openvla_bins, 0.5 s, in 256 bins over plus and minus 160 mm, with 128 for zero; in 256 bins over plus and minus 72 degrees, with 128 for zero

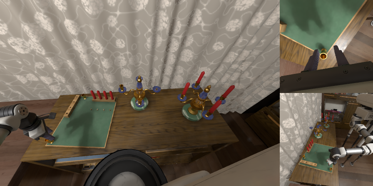R -494 231 563, 1 68 73, 68 53 -50, 42. Base. Camera 1442, 0 -69 -73

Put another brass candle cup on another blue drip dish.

101 144 132 127 128 128 97 128 128 128
